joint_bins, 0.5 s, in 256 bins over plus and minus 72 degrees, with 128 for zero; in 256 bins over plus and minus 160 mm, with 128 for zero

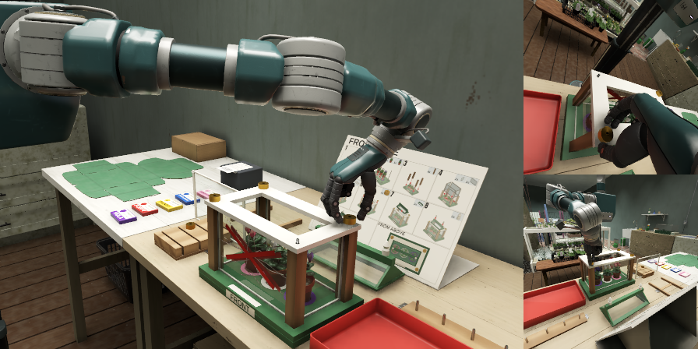R joints 85 43 -104 55 -59 102 40, 535 -305 216, 0 0 -100, -87 50 0, 31, tips 15 24 124, 23 70 125, 7 69 125, -10 40 66, -21 39 60. Torso joints 867. Base. Camera -129 -849 565, 60 74 -30, 78 -63 1

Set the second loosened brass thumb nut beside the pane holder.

124 154 135 154 142 82 199 59 128 133 128 128 124 128 128 123 128 128 128 128 129 128 128 128 128 128 128
